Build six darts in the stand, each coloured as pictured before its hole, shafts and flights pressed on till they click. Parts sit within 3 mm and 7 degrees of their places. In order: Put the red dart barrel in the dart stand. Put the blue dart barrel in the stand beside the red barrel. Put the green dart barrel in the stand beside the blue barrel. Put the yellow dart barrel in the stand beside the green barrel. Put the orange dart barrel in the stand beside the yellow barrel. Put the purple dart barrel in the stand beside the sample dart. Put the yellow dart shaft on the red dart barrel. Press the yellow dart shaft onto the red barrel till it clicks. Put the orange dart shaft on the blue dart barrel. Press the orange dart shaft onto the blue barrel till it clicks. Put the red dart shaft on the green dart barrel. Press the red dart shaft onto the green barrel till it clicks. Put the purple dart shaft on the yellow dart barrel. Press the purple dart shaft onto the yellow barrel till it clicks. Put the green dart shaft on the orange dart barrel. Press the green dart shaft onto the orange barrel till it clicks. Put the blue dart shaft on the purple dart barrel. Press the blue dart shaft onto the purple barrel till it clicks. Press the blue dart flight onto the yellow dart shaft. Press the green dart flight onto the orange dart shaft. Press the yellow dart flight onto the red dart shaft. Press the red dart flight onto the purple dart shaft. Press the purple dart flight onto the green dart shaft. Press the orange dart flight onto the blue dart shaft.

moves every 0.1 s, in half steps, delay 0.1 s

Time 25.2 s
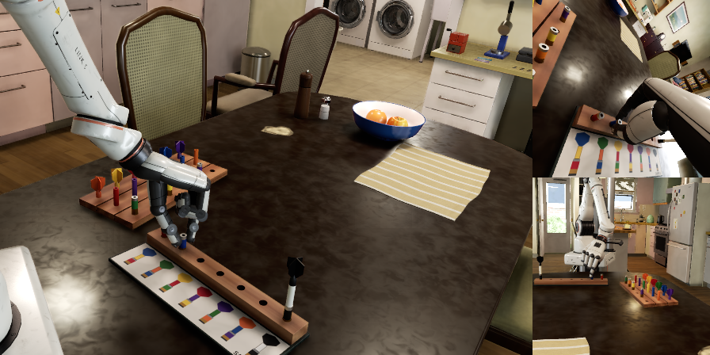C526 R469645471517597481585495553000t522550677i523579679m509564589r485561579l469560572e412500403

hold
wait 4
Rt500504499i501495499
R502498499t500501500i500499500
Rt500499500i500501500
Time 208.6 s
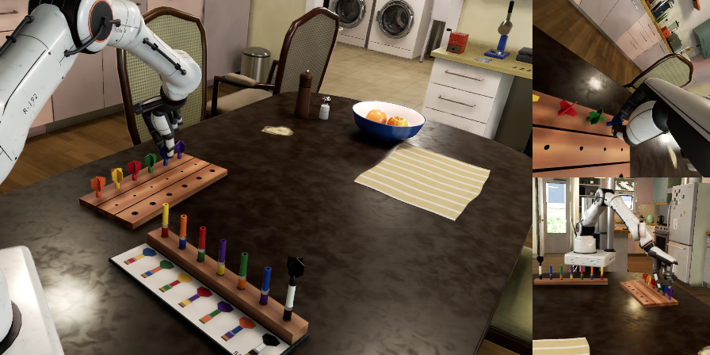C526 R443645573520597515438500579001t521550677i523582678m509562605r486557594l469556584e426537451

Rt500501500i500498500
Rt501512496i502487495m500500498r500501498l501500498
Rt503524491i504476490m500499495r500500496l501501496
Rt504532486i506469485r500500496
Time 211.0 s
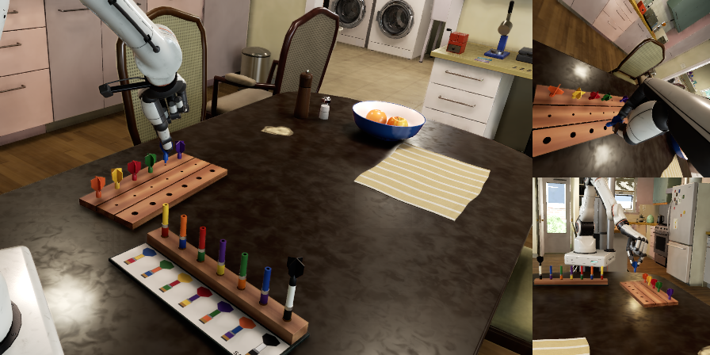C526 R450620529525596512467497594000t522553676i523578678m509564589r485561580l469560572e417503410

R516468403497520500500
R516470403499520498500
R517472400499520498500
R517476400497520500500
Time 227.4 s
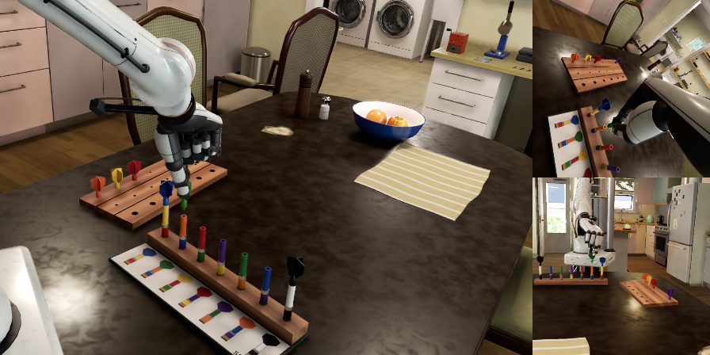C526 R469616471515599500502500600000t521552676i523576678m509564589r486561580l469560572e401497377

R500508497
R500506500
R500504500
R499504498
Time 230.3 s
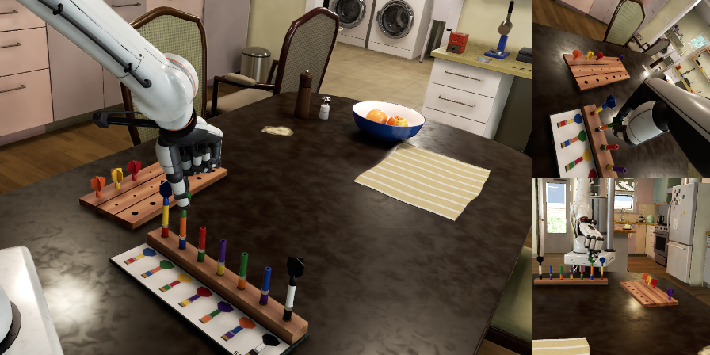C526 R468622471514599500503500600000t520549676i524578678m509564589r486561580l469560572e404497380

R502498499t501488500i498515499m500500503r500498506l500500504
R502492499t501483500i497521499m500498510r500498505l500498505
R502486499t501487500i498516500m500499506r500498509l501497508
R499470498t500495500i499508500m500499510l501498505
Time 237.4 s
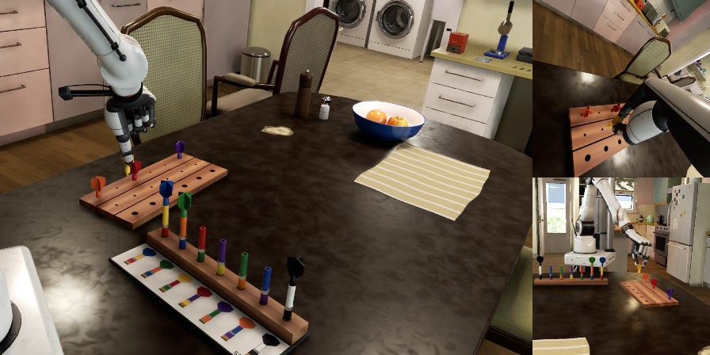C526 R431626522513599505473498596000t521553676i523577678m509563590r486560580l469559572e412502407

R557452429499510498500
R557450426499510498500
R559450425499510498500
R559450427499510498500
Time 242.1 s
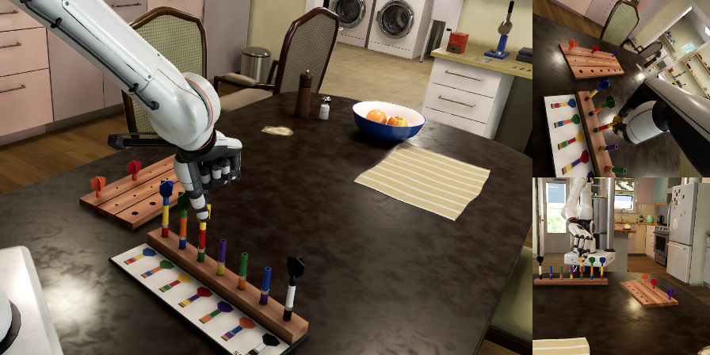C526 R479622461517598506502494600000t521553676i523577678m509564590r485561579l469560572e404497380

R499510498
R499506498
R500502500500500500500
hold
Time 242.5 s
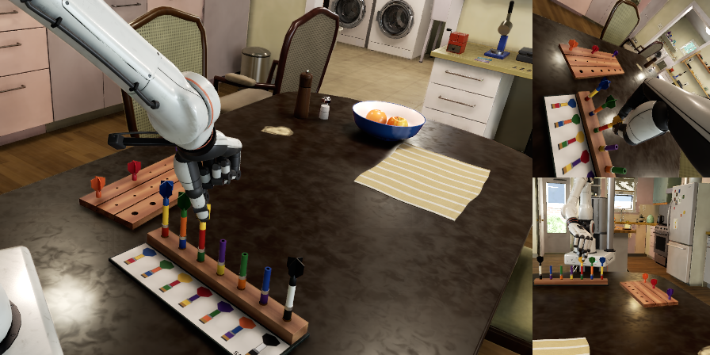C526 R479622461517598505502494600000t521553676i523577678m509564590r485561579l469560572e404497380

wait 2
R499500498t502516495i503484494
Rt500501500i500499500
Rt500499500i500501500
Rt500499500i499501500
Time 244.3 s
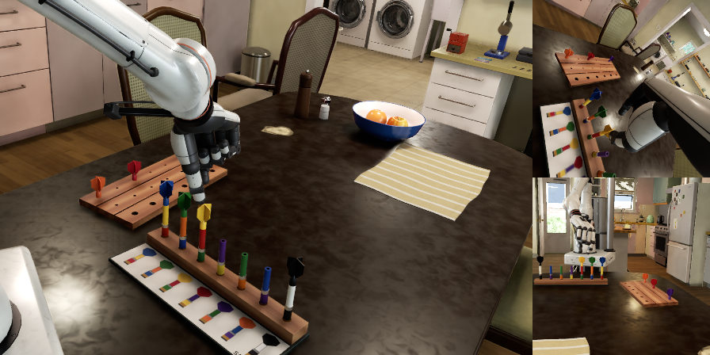C526 R476610466518598505503494600025t522534677i522600678m509561602r486558593l469556582e397498375

R448500586499508498500m500501503l501499501
R448508586500508497500l501499501
R451512580500506497500
R454514572502506499500
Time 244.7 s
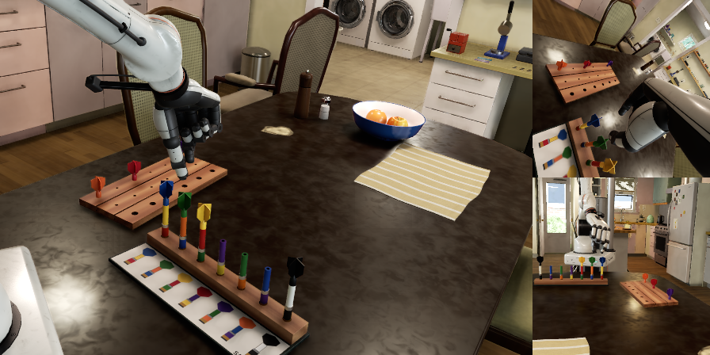C526 R466609484520598501509497600025t522534677i522599678m509561605r486557594l470556584e401497376

R459512562502506499500
R467510550502504499500
R470510545
R472510541503504500500
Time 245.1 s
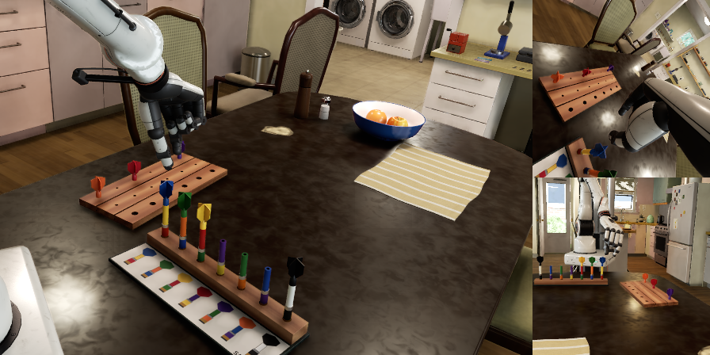C526 R458612498521598499513498599025t522534677i522599678m509561605r486557594l470555584e406497383

R469510546502506499500
R464512556500506497500
R460514564499506498500
R457514572500506500500
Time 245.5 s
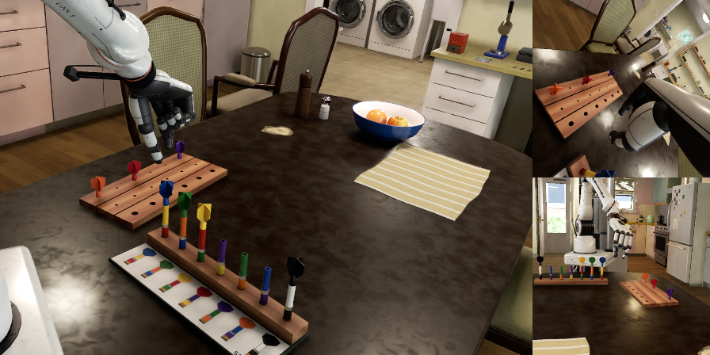C526 R451614508522597498517498599025t522534677i522599678m509561605r486557594l470555584e408498392

R454516578502506499500
R449518582500508497500
R449522582500508497500
R451526580500508497500
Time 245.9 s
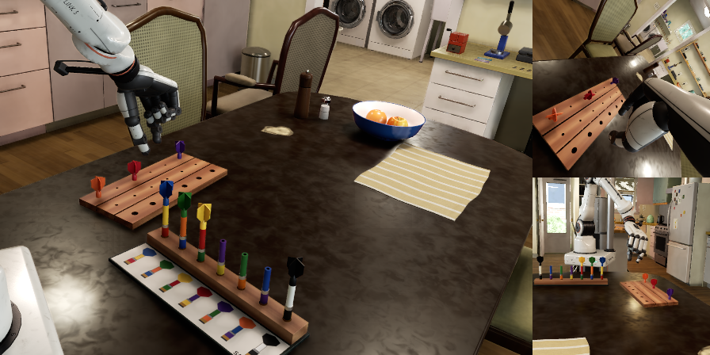C526 R441618526523597495522500598025t522534677i522599678m509561605r486557594l470555584e409502408

R454530578502506499500
R460536567502506499500
R470540550502504499500
R481538530502502499500
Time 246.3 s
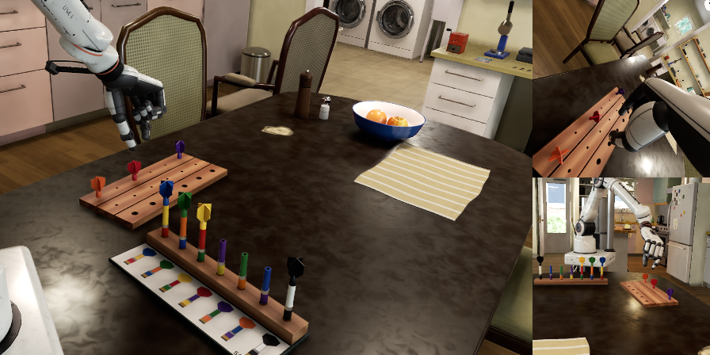C526 R430626543524597492527501596025t522534677i522599678m509561605r486557594l470555584e406509425

R492534515
R497524505
R500512500
hold
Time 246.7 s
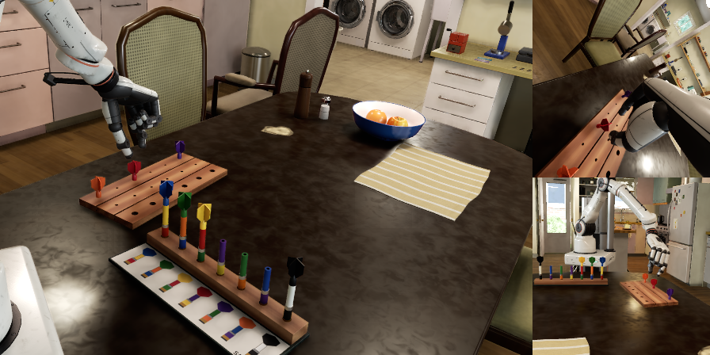C526 R428633548525596492528501596025t522534677i522599678m509561605r486557594l470555584e405514432

hold
hold
hold
R500498497
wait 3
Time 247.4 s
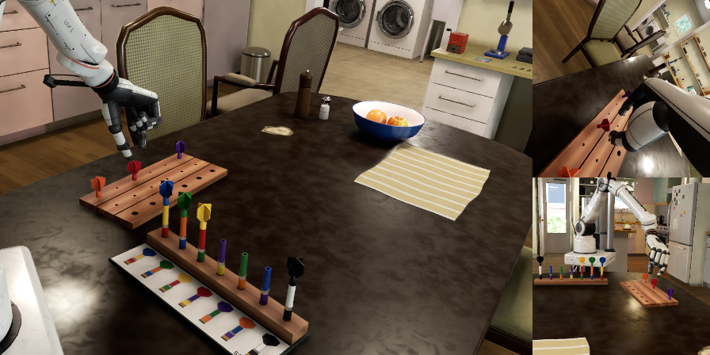C526 R428634548525597492528500596025t522534677i522599678m509561605r486557594l470555584e405514432

R500498497
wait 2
R500512497t500506500i500495500
R499530496500500503500
R499542496t500506500i500495500
R500540497t500505500i500495500
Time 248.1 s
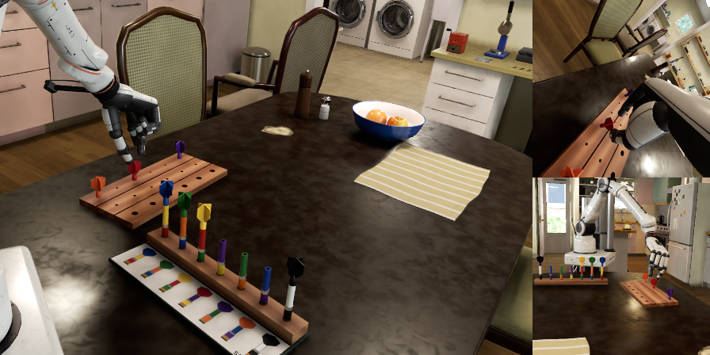C526 R427639547524597492528501596018t522539677i522595678m509561605r486557594l470555584e405515434

R500528497t500505500i500495500
R500518497t500505500i500494500
Rt499505500i500494500
Rt499505500i500494500
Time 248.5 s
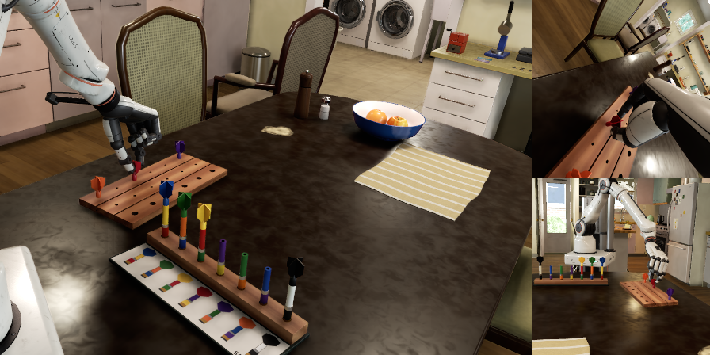C526 R428645547524597492528501596010t522545677i522590678m509561605r486557594l470555584e406517437

Rt499505500i500494500
Rt500505500i501494500
Rt500505500i501494500
Rt500505500i501494500
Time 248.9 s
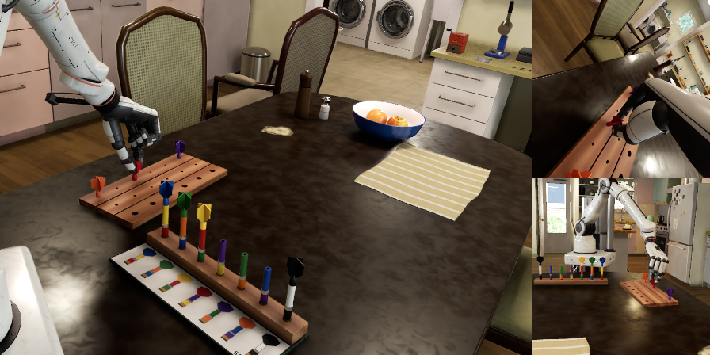C526 R427645547524597492528501596000t521551677i523582679m509562605r486557594l470555584e406518437

Rt500502499i500497499
Rt501513495i502487495m500500498r500501498l500500498
R500500497t503525490i504475489m500499495r500500496l501500496
Rt504533486i506468485r500500496l501501496
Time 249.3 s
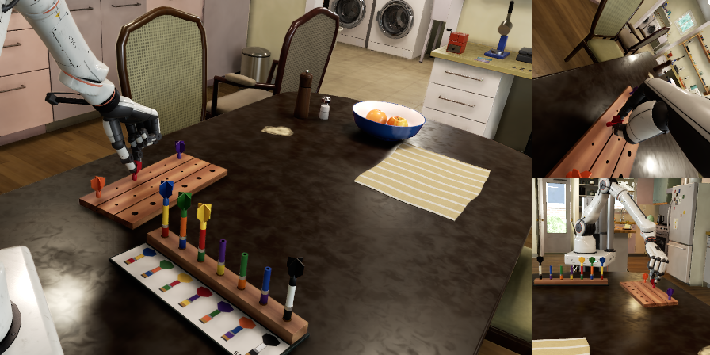C526 R427645547524597492528501596000t521553676i523579678m509562604r486557593l469556583e406518437

Rm500500495r500500496l501501496
Ri506470486m500500495r500500496l501501496
Rr500501496
Rm500500496r500501496l500501497
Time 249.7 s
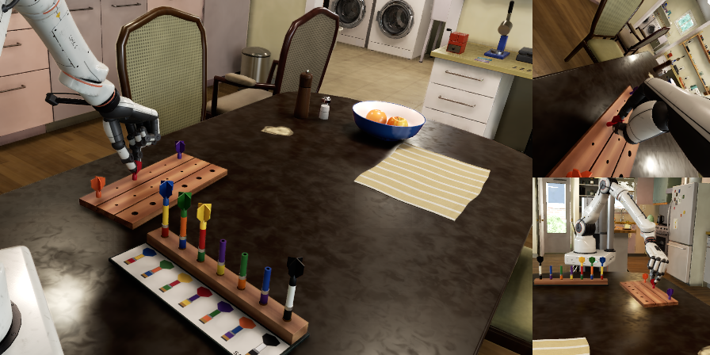C526 R427645547524597492528501596000t521555676i523578678m509561597r486557587l470557578e406518437

Rm500500496r500501496l500501497
hold
R500496497m500500496r500501496l500501497
R500492497
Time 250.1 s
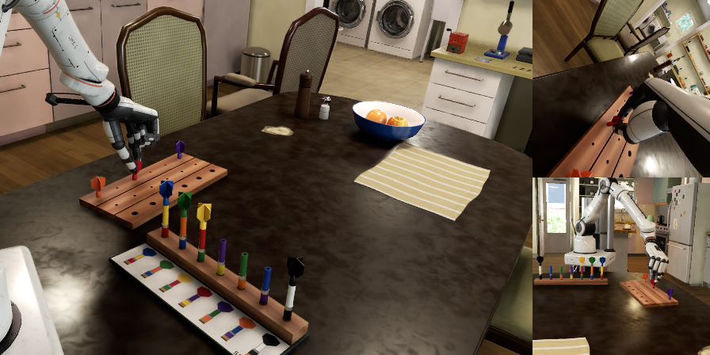C526 R427645547524597492528501596000t521555676i523578678m509561594r486558583l470558575e406518437

R500484497t504530488m500501497r500502498l500501498
R502468496
R505450490m500502498r499502499l500501499
R514434474
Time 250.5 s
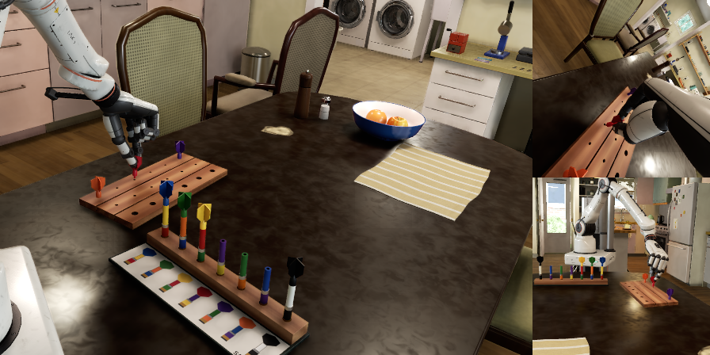C526 R428640547524597493528500596000t521555676i523578678m509563591r486559581l469559573e406516435

R526426456500498500500
R538430437500494500500
R547438427500494497500
R552444420500494497500
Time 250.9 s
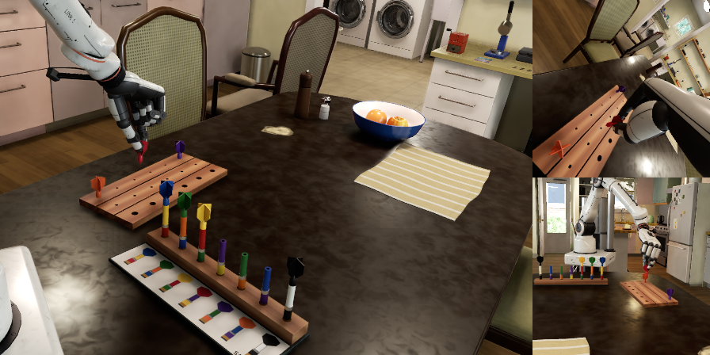C526 R434625537525597494525499597000t521555676i523578678m509564590r486560580l469560572e407508422

R552452417500494500500
R554458413500494500500
R555460412499494498500
R557462410499492498500
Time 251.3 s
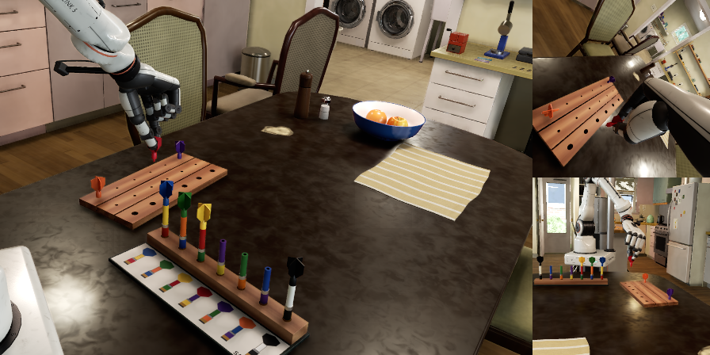C526 R446615519526597497520497598000t521555676i523578678m509564590r486560580l469560572e409500402

R557466410499492498500
R554470419499494498500
R549470422500494500500
R548472424500494500500
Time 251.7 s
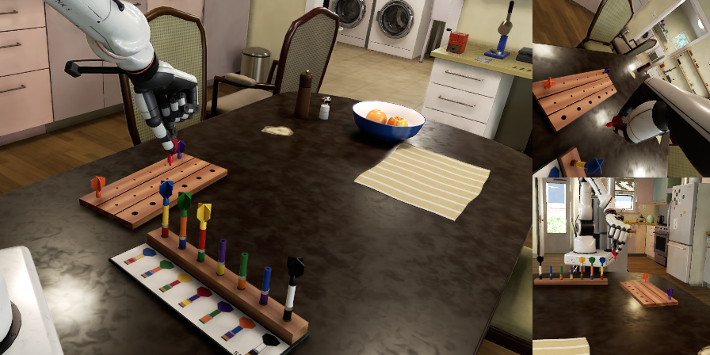C526 R459607499527596500514496599000t521555676i523578678m509564590r486560580l469560572e405497381

R549474422499496498500
R550476424499496498500
R554478419499494498500
R557482416499492498500
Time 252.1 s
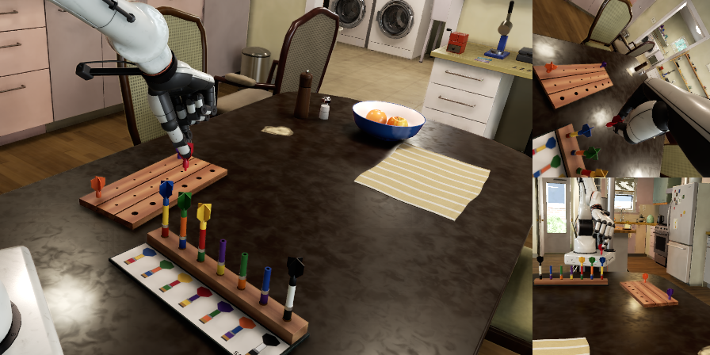C526 R468602485528596502511494599000t521555676i523578678m509564590r486560580l469560572e400498373

R558486412500492500500
R558494409500494500500
R561506406499494498500t506530488r500501499
R558522412497494500500
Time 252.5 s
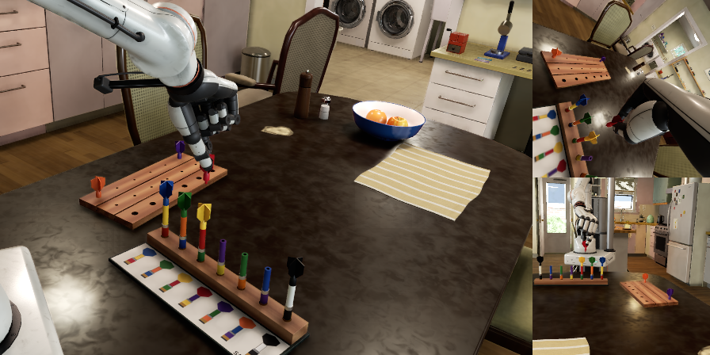C526 R480599466528596506504492600000t521555676i523578678m509564590r486560580l469560572e391499369

R547544429497496500500
R533558450497498500500
R519556470497498500500
R508546485
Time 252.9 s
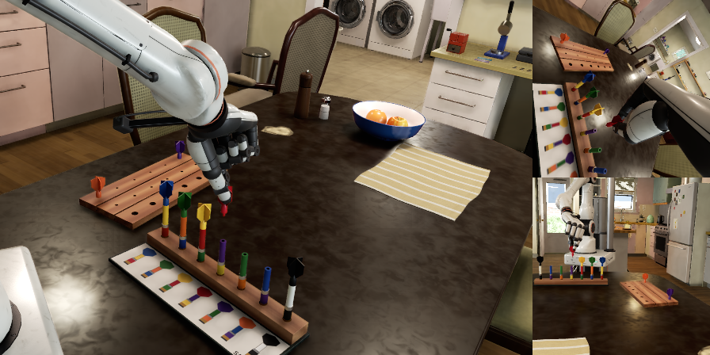C526 R489609453528596507501492600000t521555676i523578678m509564590r486561579l469560572e394498375

R503530495
R500516497
R499506498
hold
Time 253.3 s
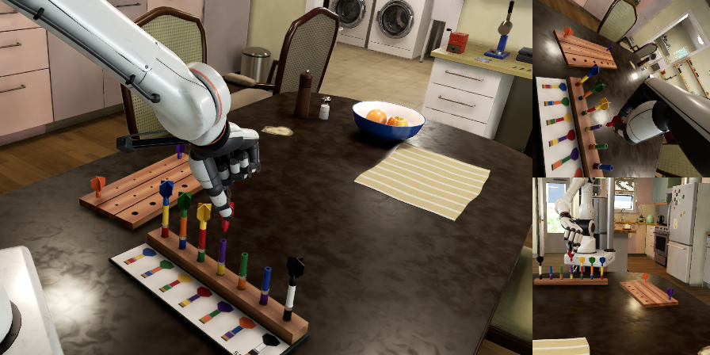C526 R489614452528596507501493600000t521555676i523578678m509564590r486561579l469560572e398498377

hold
hold
hold
R500500500
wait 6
R497508500
R496516498
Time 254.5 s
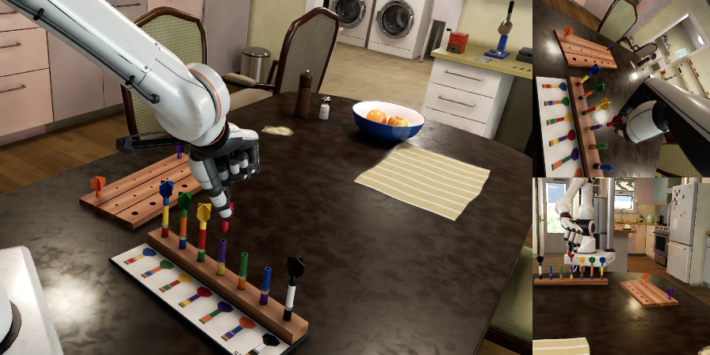C526 R489615452528596506501493600000t521555676i523578678m509564590r486561579l469560572e398498377

R497516500
R500512500
R502508499
R500506497
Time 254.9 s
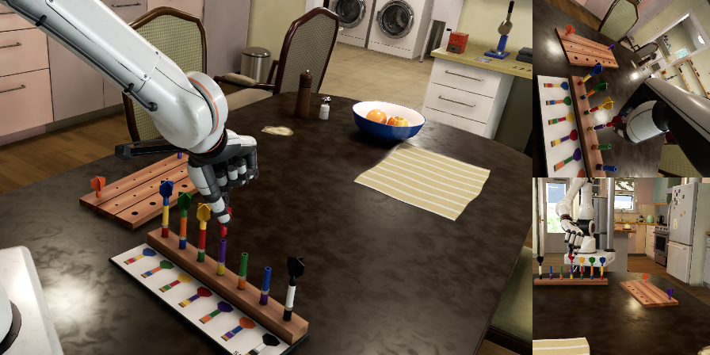C526 R489618452528596506501493600000t521555676i523578678m509564590r486561579l469560572e400497378

R500504500
R500506500
R500504500
R502504499
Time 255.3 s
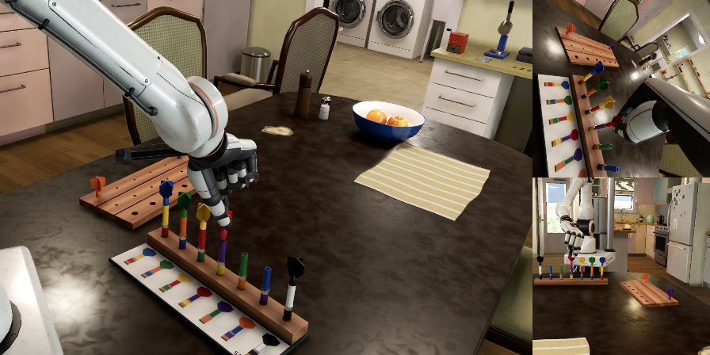C526 R489619452528596506501493600000t521555676i523578678m509564590r486561579l469560572e401497379

R499510498
R497514497
R497512497t507530488
hold
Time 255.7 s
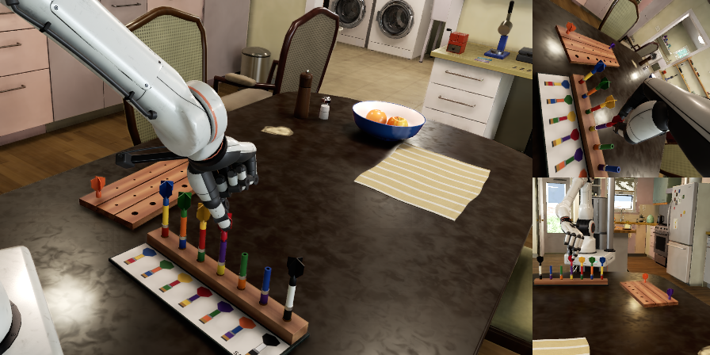C526 R489621452528596507501493600000t520555676i523578678m509564590r486561579l469560572e402497379

hold
hold
R497516497500500503500
R497524497
R499524496
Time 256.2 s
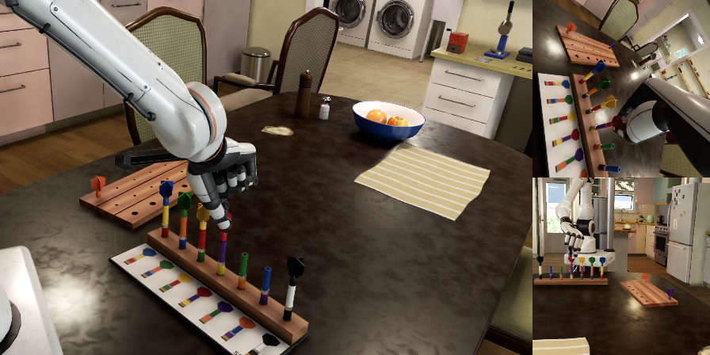C526 R489621452528596507501493600000t521555676i523578678m509564590r486561579l469560572e402497379

R499516496t505530488
R497514497
R499510498
R500506500
